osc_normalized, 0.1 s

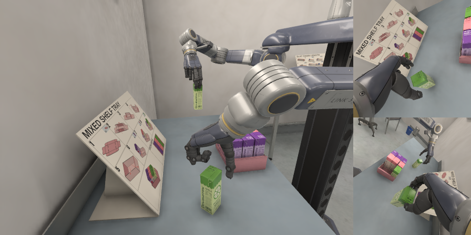R 498 -263 1142, 0 0 -100, 32 95 0, 43, tips 16 15 124, 24 73 125, 7 72 126, -11 43 56, -22 42 51. L 683 135 1023, 0 0 -100, -44 90 0, 80, tips 15 1 124, 24 -95 126, 6 -95 125, -10 -40 66, -21 -39 59. Base. Camera 877 426 1293, -34 -87 -37, -92 39 -7

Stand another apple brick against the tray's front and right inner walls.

[0.000, 0.000, 0.000, 0.000, 0.000, 0.000, 0.42, 0.000, 0.000, 0.000, 0.000, 0.000, 0.000, 0.000, 0.000, 0.000, 0.000, 0.000, 0.000, 0.000, 0.000, 0.000, 0.000, -0.001, -0.049, 0.001, 0.000, -0.008, -0.18, 0.000, 0.000, 0.000, 0.000, 0.000, 0.000, 0.000, 0.000, 0.000, 0.000, 0.000, 0.000, 0.000, 0.000, 0.000, 0.000, 0.000, 0.000]
